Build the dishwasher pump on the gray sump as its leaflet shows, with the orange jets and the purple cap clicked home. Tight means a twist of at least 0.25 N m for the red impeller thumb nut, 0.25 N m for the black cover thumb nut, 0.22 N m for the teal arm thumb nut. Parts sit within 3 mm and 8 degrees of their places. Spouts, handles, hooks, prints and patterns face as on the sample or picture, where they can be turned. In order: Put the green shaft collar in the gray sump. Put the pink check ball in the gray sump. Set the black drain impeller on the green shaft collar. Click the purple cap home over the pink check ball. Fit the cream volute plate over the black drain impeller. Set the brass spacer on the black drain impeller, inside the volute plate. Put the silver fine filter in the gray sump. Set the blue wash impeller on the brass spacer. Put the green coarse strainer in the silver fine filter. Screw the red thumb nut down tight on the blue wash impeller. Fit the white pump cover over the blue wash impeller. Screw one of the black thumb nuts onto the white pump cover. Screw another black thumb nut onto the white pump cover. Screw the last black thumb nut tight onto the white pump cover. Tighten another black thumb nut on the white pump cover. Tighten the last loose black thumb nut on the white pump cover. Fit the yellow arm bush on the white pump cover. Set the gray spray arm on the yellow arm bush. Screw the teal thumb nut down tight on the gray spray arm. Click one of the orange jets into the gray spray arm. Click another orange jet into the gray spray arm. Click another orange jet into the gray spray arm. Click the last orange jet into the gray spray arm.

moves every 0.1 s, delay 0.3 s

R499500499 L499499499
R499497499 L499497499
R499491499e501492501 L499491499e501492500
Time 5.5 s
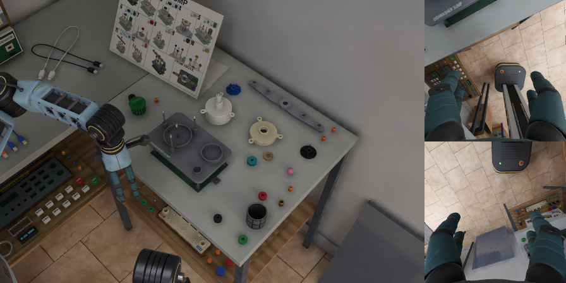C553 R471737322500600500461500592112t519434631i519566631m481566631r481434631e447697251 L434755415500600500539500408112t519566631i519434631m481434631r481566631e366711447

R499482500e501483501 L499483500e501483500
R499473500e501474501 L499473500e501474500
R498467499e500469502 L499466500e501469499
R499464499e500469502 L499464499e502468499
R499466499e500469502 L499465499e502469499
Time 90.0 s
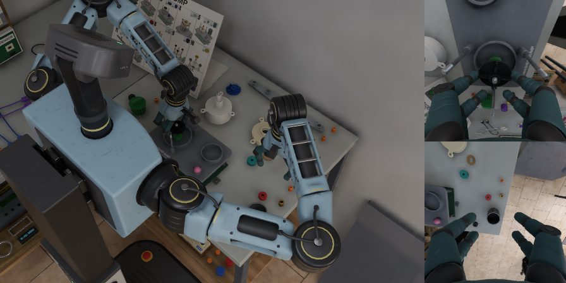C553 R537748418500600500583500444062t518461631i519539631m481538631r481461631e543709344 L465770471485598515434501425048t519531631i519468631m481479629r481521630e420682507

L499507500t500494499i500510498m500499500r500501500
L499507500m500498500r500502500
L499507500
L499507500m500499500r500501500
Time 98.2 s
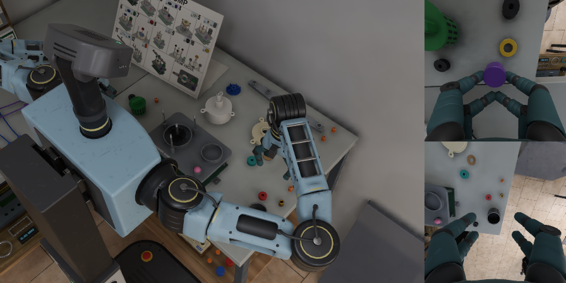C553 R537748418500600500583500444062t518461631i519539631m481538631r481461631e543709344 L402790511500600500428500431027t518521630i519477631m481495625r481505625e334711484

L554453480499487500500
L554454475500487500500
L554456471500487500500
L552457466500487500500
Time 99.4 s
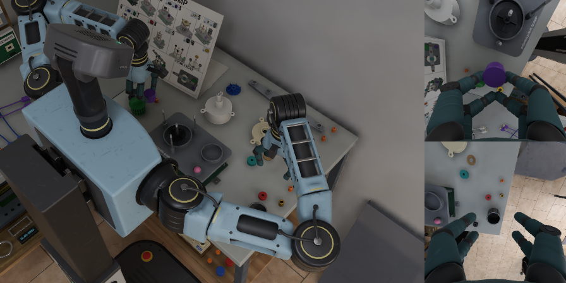C553 R537748418500600500583500444062t518461631i519539631m481538631r481461631e543709344 L447752483500600501461501408027t518520630i519477631m481495625r481505625e378695515

L526504430499482499500e578479488
L531507434499481499500e580484480
L539511440499481499500e579490474
L543519448499483499500e574499471
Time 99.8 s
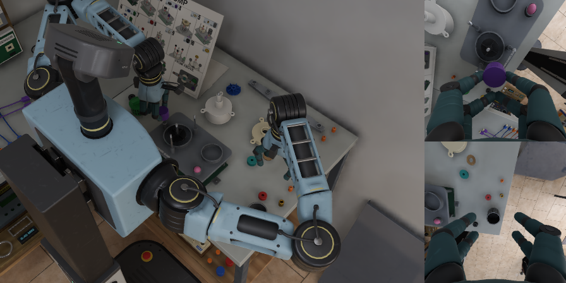C553 R537748418500600500583500444062t518461631i519539631m481538631r481461631e543709344 L456751462500600501478501402027t518520630i519477631m481495625r481505625e402688514

L541529455499485499500e565508471
L534539463499488499500e554514473
L527544470499490499500
L518541479499493499500t500475489i500541474
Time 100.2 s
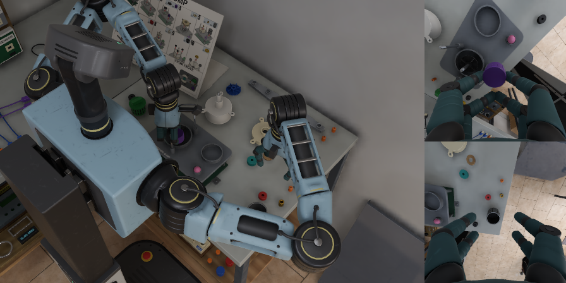C553 R537748418500600500583500444062t518461631i519539631m481538631r481461631e543709344 L469756444499600501497501400027t518520630i519477631m481495625r481505625e426686505

L511533486
L506521493499498498500
hold
L500504499
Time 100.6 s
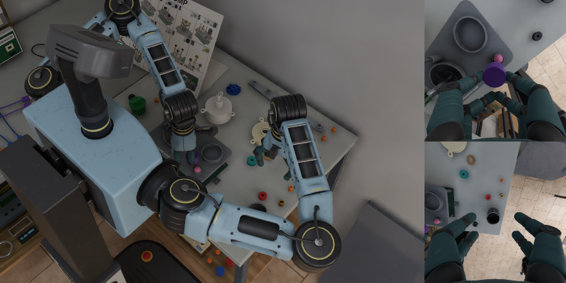C553 R537748418500600500583500444062t518461631i519539631m481538631r481461631e543709344 L476769437499600501506501400027t518521630i519477631m481495625r481505625e438692499

hold
hold
hold
hold
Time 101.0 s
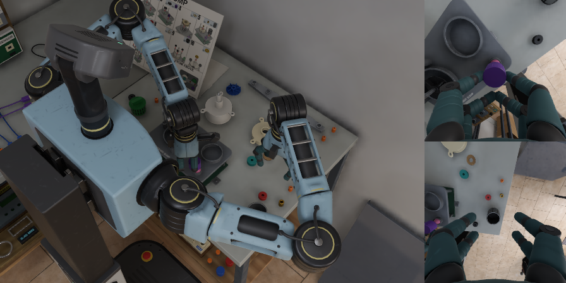C553 R537748418500600500583500444062t518461631i519539631m481538631r481461631e543709344 L477772436500600500507500400027t518521630i519477631m481495625r481505625e439693498

hold
L498499501
hold
hold
L498500500
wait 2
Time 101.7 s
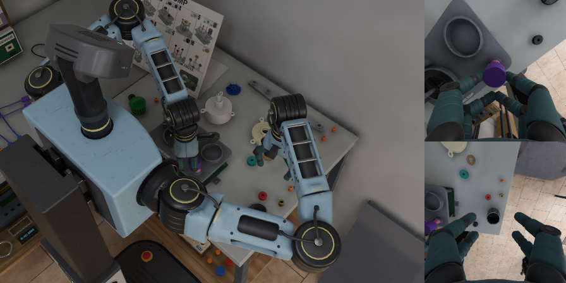C553 R537748418500600500583500444062t518461631i519539631m481538631r481461631e543709344 L477772436500600500507500400027t518521630i519477631m481495625r481505625e439693498

L499501500
L500503500
L501505500
L501506499
L502506499
L502506500
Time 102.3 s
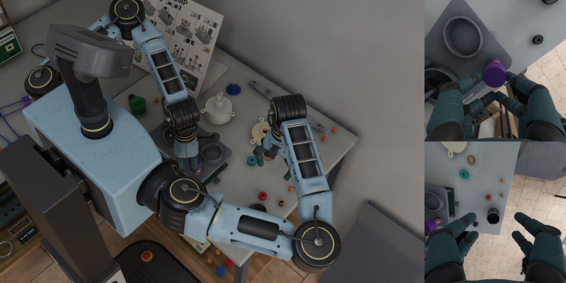C553 R537748418500600500583500444062t518461631i519539631m481538631r481461631e543709344 L477773436500600500507500400027t518521630i519477631m481495625r481505625e440693498

L501506500501500500500
L500507500
L500507500
L500507500
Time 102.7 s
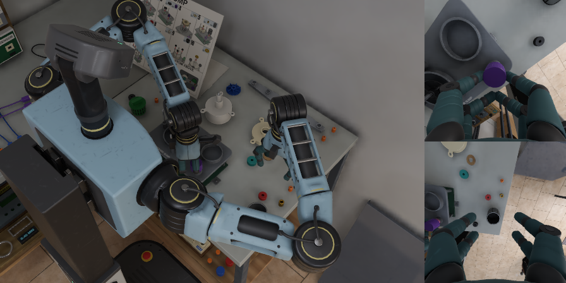C553 R537748418500600500583500444062t518461631i519539631m481538631r481461631e543709344 L478775436500600500507500400027t518521630i519477631m481495625r481505625e440695497

L500507500
L499507500
L498507500
L498507500
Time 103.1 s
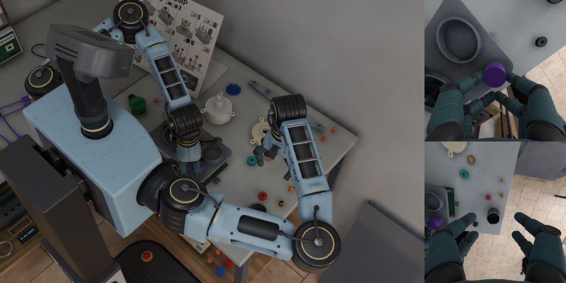C553 R537748418500600500583500444062t518461631i519539631m481538631r481461631e543709344 L479777436500600501507501400027t518521630i519477631m481495625r481505625e441696497

L498507500
L499507500
L499508500
L499510500
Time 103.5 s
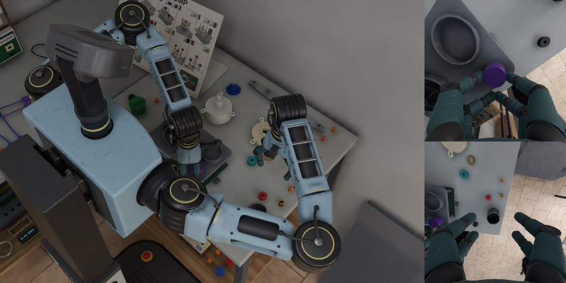C553 R537748418500600500583500444062t518461631i519539631m481538631r481461631e543709344 L479779436500600501507501400027t518521630i519478631m481495625r481505625e442697497

L499512500
L499514500t500474488i500540478
L499514500
L500500501500500500500
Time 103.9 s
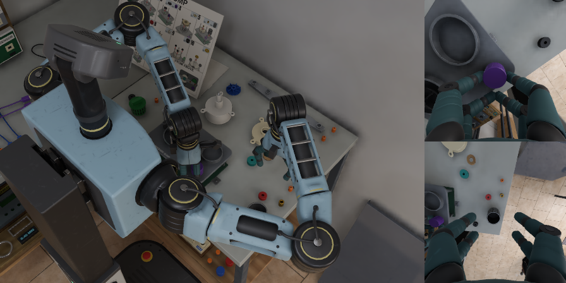C553 R537748418500600500583500444062t518461631i519539631m481538631r481461631e543709344 L479780436501600501507501400027t518520630i519477630m481495625r481505625e442697497

L499498501500500501500
hold
hold
hold
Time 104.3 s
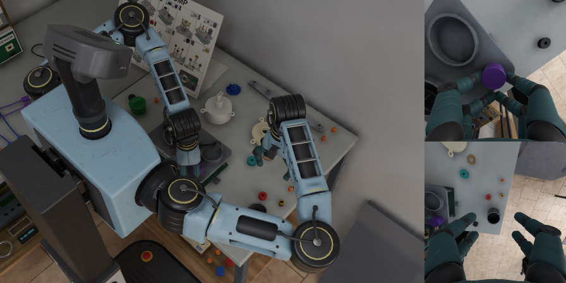C553 R537748418500600500583500444062t518461631i519539631m481538631r481461631e543709344 L479780436502600501507501400027t518520629i519476630m481495625r481505625e442697497

hold
L499500500500500501500t501480492i500533485m500515490r500484490
Lt500493498i500512497m500505497r500494497
L499500500499500501500t500501500i500499500m500499500r500501500
Lt500503500i500497500m500497500r500503500
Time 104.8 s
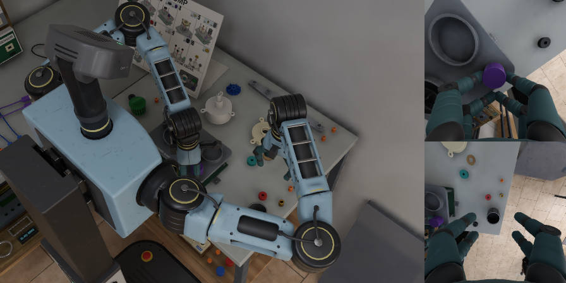C553 R537748418500600500583500444062t518461631i519539631m481538631r481461631e543709344 L479780436501600501507501400027t518520629i519476630m481495625r481506625e442697497

Lt500505500i500495500m500496501r500505501
Lt500508501i500493500m500485504r500515504
L498500500m500483505r500517505
Lt500503501i500500501m500484504r500515504
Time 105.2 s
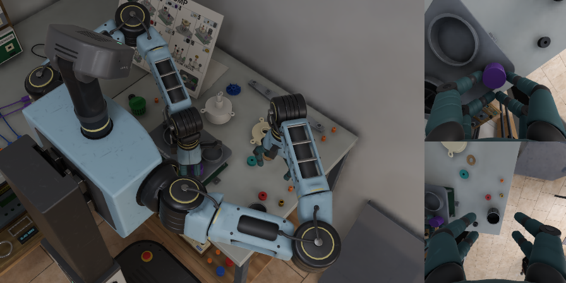C553 R537748418500600500583500444062t518461631i519539631m481538631r481461631e543709344 L479780436500600500507500400034t518523629i519473630m481492625r481509625e442697497

R498499501 L498498500m500489503r500510503
R498499508500501500500 L498490500r500506501
R498500518499503500500t500494500i500505500m500507500r500494500 L498478501i500501500m500496501
R497510533499505501500t500483500i500517500m500518500r500483500 L497462503500499500500r500502500
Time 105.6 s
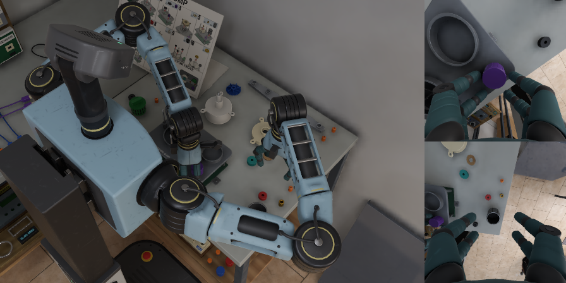C553 R537748418500600500583500444062t518461631i519539631m481538631r481461631e543709344 L479780436500600500507500400043t518529631i519470631m481475630r481525630e442697497

R496523545498507501500i500516500 L495450507500498500500
R496534554498508501500 L491443512500496500500
R495541559498509501500 L486444518500495500500
R495543561499509501500 L480456526500492501500
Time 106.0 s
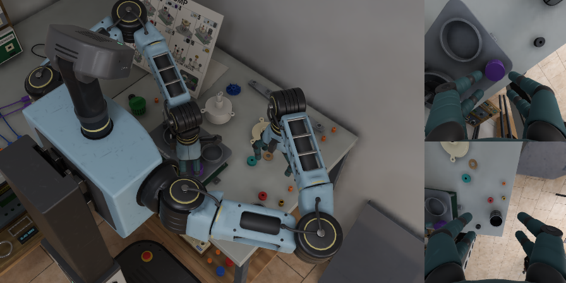C553 R537750426499600499581500441087t518448631i519551632m481551631r481449632e546711353 L478770436500600500508500400042t518529631i519471631m481471631r481528631e439693498

R495544561499509501500 L475470534501490501500
R495544561499509501500r500499500 L469484544500487501500
R496544562499509501500 L464493552500485501500e438499528
R496544562499510501500 L460497558500483501500
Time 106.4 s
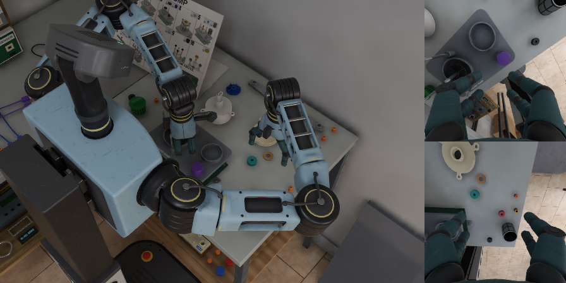C553 R536763445497600496574500433095t518444631i519555631m481556631r481445631e546717372 L474755444500600500516500401042t518529631i519471631m481471631r481529631e429686504

R496544562499510501500 L458499560500482501500
R496542558500509501500 L457500560501481500500
R496539553500508500500 L457500560501481500500
R497531542500506500500 L457501560501481501500
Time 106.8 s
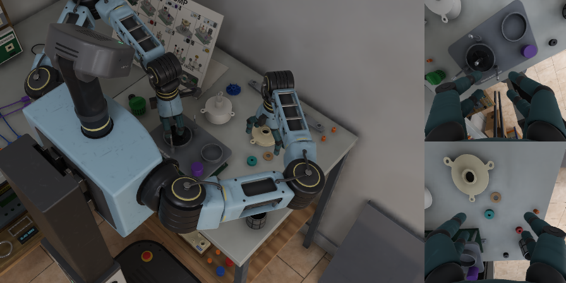C553 R535777465493600493567499426095t518444631i519556631m481556631r481444631e541722391 L463753461500600500532500405042t518529631i519471631m481471631r481529631e408687513

R497523531501505500500 L457500560500482501500
R498513518 L457501560500482501500
L458500559501482501500
L461500555501483501500
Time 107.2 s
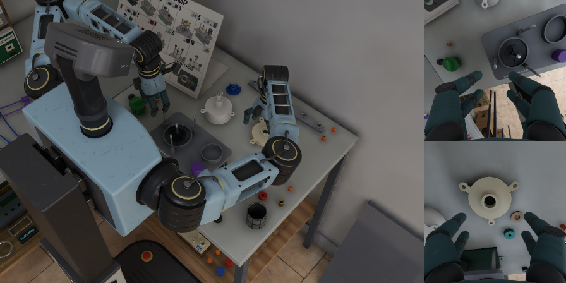C553 R534788480491599492561499421095t518444631i519556631m481556631r481444631e531725408 L450753480501600499551499414042t518529631i519471631m481471631r481529631e381693515

R501500499 L464500550501484501500
L471501540501487501500
L478501530501490501500
L487500518
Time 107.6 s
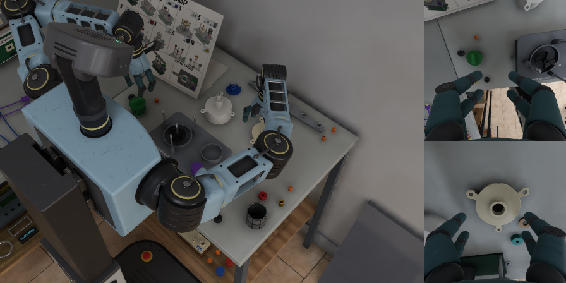C553 R534790482492599493560500420095t518444631i519556631m481556631r481444631e529726410 L439753497501600499564499423042t518529631i519471631m481471631r481529631e365699511

hold
hold
hold
hold
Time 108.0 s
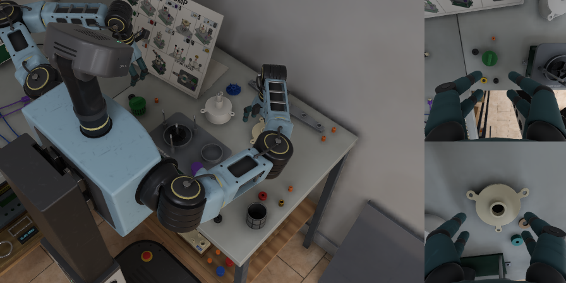C553 R534790482492599494560500420095t518444631i519556631m481556631r481444631e529726410 L432753507501600500572499431042t518529631i519471631m481471631r481529631e355703506

hold
hold
R501499498 L500500498
L501500497
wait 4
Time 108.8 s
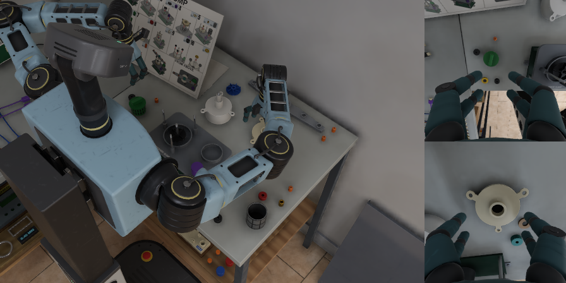C553 R535790482492599494560500420095t518444631i519556631m481556631r481444631e529726410 L432754507500600500572500431042t518529631i519471631m481471631r481529631e356703506

R501506496500499500500
R503512494500498500500
R503517494
R502519496500498500500
R501518498 L500499499
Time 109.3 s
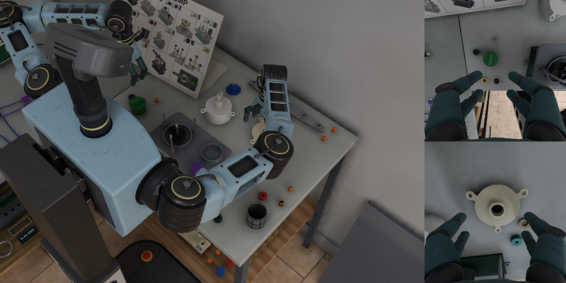C553 R535791482492599494561500420095t518444631i519556631m481556631r481444631e529726409 L432754507500600500572500431042t518529631i519471631m481471631r481529631e356703506

R500517498
R500511498
hold
L500499498
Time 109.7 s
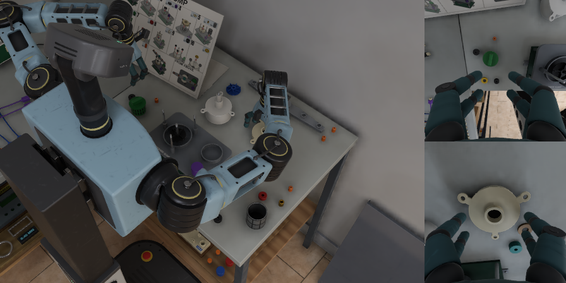C553 R536797481492599493562500422095t518444631i519556631m481556631r481444631e528728410 L432754507500600500572500431042t518529631i519471631m481471631r481529631e356703506

Rt500505500i500495500m500495500r500505500
hold
Rt500505500m500495500
Rt500505500i500495500m500495500r500505500
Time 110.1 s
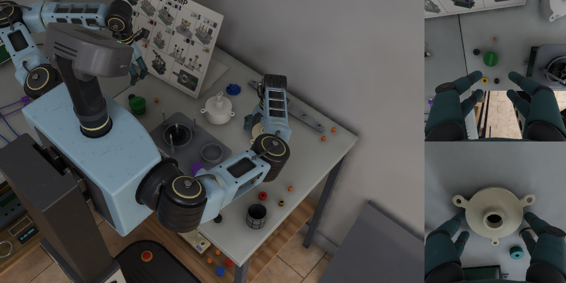C553 R536799481492599493562500422095t518444631i519555631m481556631r481444631e527729410 L432754507500600500572500431042t518529631i519471631m481471631r481529631e356703506

Rt500501500i500499500m500499500r500501500
Rt500504501i500493501m500494501r500506501
Rt500507501i500487501m500489501r500511501
Rt500510501i500484501m500487501r500513501
hold
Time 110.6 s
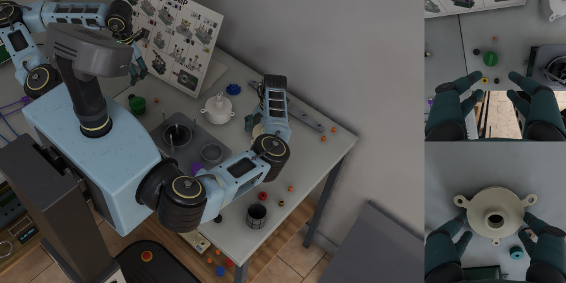C553 R536799481492599493562500422086t518450631i519552631m481550631r481450631e527729410 L432754507500600500572500431042t518529631i519471631m481471631r481529631e356703506

Rt500512500i500483500m500492499r500508499
Rt500510500i500485500m500497499r500503499
Rt500507500i500489500m500502499r500498499
Rt500506500i500491500m500506500r500494500
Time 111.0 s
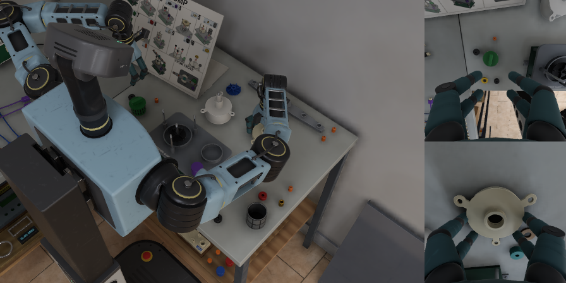C553 R536799481492599493562500422084t518450631i519550631m481538632r481462632e527729410 L432754507500600500572500431042t518529631i519471631m481471631r481529631e356703506

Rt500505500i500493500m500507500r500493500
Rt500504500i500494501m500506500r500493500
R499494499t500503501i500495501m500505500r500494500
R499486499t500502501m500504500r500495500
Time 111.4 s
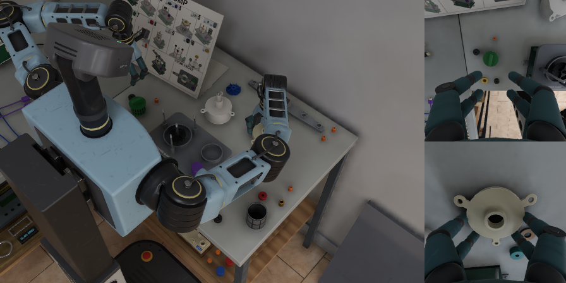C553 R536799481492599493562500422084t518451631i519551631m481539631r481461631e527729410 L432754507500600500572500431042t518529631i519471631m481471631r481529631e356703506

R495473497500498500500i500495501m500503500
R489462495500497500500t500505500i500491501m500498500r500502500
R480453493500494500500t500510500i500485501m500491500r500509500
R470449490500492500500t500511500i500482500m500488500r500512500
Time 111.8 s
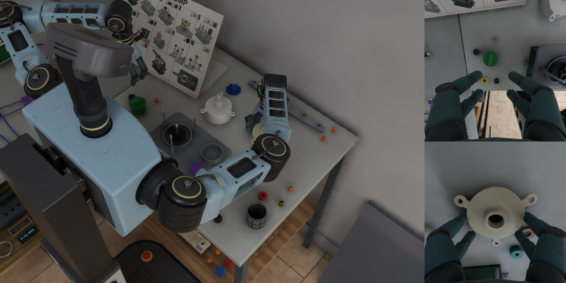C553 R535797481492599493562500422085t518450631i519551631m481545631r481454632e528728409 L432754507500600500572500431042t518529631i519471631m481471631r481529631e356703506

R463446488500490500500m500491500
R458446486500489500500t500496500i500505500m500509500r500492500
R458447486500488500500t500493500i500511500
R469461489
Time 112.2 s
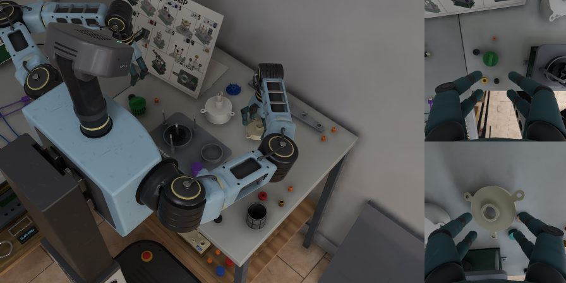C553 R529783479493600493567500426064t518459631i519539632m481537632r481462632e533723406 L432754507500600500572500431042t518529631i519471631m481471631r481529631e356703506

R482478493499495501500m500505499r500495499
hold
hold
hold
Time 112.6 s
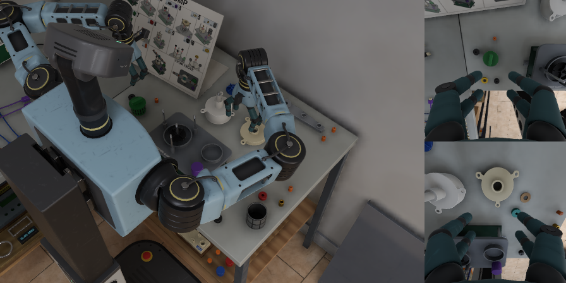C553 R517768476494600493575500434077t518453631i519546632m481546632r481454632e535718404 L432754507500600500572500431042t518529631i519471631m481471631r481529631e356703506

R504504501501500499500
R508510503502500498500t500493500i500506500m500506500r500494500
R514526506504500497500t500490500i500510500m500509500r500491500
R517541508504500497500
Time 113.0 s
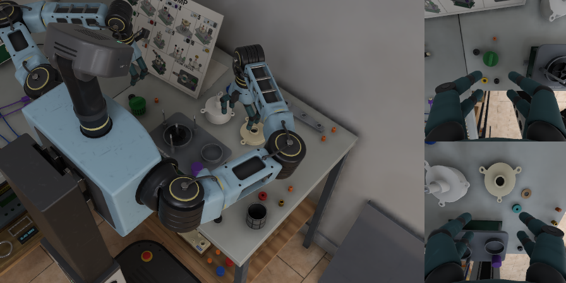C553 R516767476493599492576500435078t518453631i519547631m481547631r481453631e535718405 L432754507500600500572500431042t518529631i519471631m481471631r481529631e356703506

R519551509505501496500m500505500r500495500
R519553509505501496500
R516545507
R512534504504500498500
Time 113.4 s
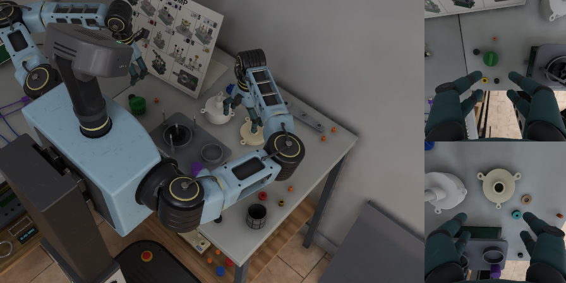C553 R520775478496600495575500434096t518444631i519556632m481555631r481445631e534722405 L432754507500600500572500431042t518529631i519471631m481471631r481529631e356703506

R507520502
R503509500502500499500
hold
hold
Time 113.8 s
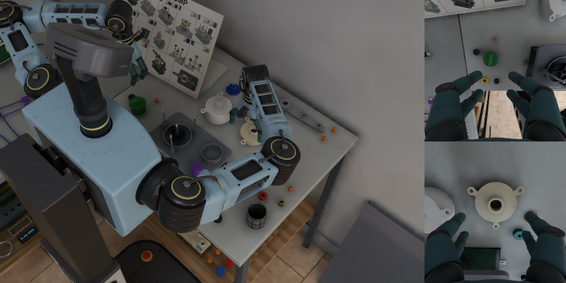C553 R525789481499600499575500434097t518443631i519557632m481557631r481443631e533726405 L432754507500600500572500431042t518529631i519471631m481471631r481529631e356703506

hold
R501506500
R502512500
R502517500500501500500
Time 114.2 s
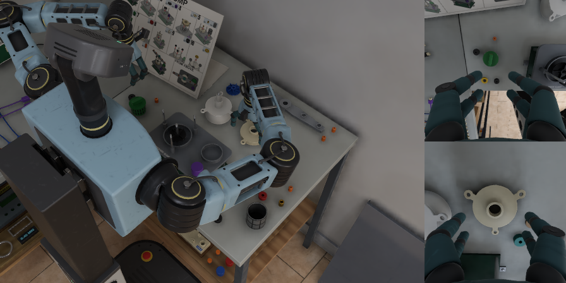C553 R526791481500600500575500434097t518443631i519557632m481557631r481443631e532727405 L432754507500600500572500431042t518529631i519471631m481471631r481529631e356703506

R501519499
R501518499
R501516499
R500511498
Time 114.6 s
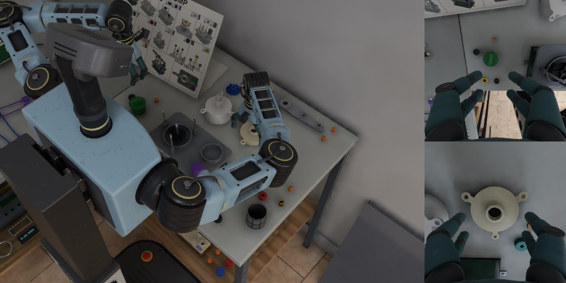C553 R526795481500600500575500433097t518443631i519557632m481557631r481443631e531728406 L432754507500600500572500431042t518529631i519471631m481471631r481529631e356703506

hold
hold
R500500499t500505500i500495500m500494500r500506500
Rt500511500i500489500m500488500r500512500
